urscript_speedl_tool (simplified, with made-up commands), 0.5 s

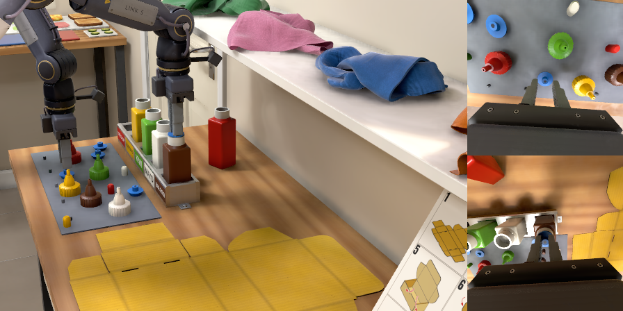R -119 515 1430, 1 100 0, 38 0 -93, 12. L -383 630 1529, 0 100 0, 37 0 -93, 28. Base. Camera 678, 0 37 93, 100 0 0

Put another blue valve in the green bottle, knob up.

right: speedl(in_tool([-0.001, -0.001, 0.024, 0.00, -0.01, 0.00]), a=5)
right: rq_move(194)
left: speedl(in_tool([0.001, -0.001, 0.031, -0.01, 0.00, 0.00]), a=5)
left: rq_move(255)
set_base([0.000, 0.000, 0.000])
